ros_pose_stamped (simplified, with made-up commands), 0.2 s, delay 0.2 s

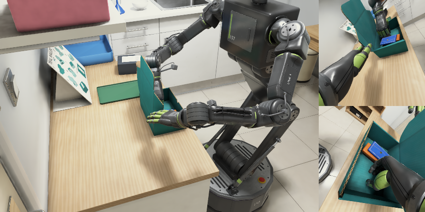R 465 -96 818, -4 -12 -99, 33 94 -13, 20, tips 15 27 125, 21 62 124, 4 63 124, -13 67 122, -28 69 109. L 552 190 907, 4 -16 -99, -25 95 -17, 29, tips 56 -104 74, 25 -143 97, 5 -153 102, -17 -145 97, -40 -123 85. Base. Camera 919 864 1589, -35 -73 -59, -89 45 -3
right_pose: {position: {x: 0.4647, y: -0.0958, z: 0.8176}, orientation: {x: -0.168, y: -0.984, z: 0.063, w: 0.008}}
right_gripper: {position: 0.0203}
right_thumb: {thumb_x: 0.0149, thumb_y: 0.0273, thumb_z: 0.1246}
right_index: {index_x: 0.0213, index_y: 0.0620, index_z: 0.1237}
right_middle: {middle_x: 0.0041, middle_y: 0.0633, middle_z: 0.1241}
right_ring: {ring_x: -0.0126, ring_y: 0.0670, ring_z: 0.1218}
right_little: {little_x: -0.0277, little_y: 0.0690, little_z: 0.1090}
left_pose: {position: {x: 0.5524, y: 0.1904, z: 0.9071}, orientation: {x: -0.127, y: 0.988, z: -0.084, w: 0.008}}
left_gripper: {position: 0.0291}
left_thumb: {thumb_x: 0.0558, thumb_y: -0.1039, thumb_z: 0.0739}
left_index: {index_x: 0.0255, index_y: -0.1428, index_z: 0.0969}
left_middle: {middle_x: 0.0046, middle_y: -0.1532, middle_z: 0.1015}
left_ring: {ring_x: -0.0174, ring_y: -0.1451, ring_z: 0.0972}
left_little: {little_x: -0.0398, little_y: -0.1231, little_z: 0.0853}
base: {forward: 0.0000, left: 0.0000, turn_left: 0.000}

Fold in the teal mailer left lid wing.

right_pose: {position: {x: 0.4627, y: -0.0996, z: 0.8066}, orientation: {x: -0.168, y: -0.983, z: 0.075, w: 0.010}}
right_gripper: {position: 0.0287}
right_thumb: {thumb_x: 0.0150, thumb_y: 0.0272, thumb_z: 0.1246}
right_index: {index_x: 0.0208, index_y: 0.0723, index_z: 0.1271}
right_middle: {middle_x: 0.0041, middle_y: 0.0699, middle_z: 0.1261}
right_little: {little_x: -0.0275, little_y: 0.0693, little_z: 0.1090}
left_pose: {position: {x: 0.5009, y: 0.1923, z: 0.9006}, orientation: {x: -0.109, y: 0.990, z: -0.085, w: 0.006}}
left_gripper: {position: 0.0295}
left_thumb: {thumb_x: 0.0559, thumb_y: -0.1038, thumb_z: 0.0740}
left_index: {index_x: 0.0274, index_y: -0.1431, index_z: 0.0976}
left_middle: {middle_x: 0.0046, middle_y: -0.1540, middle_z: 0.1014}
left_ring: {ring_x: -0.0173, ring_y: -0.1452, ring_z: 0.0971}
left_little: {little_x: -0.0399, little_y: -0.1223, little_z: 0.0860}
base: {forward: 0.0000, left: 0.0001, turn_left: 0.000}
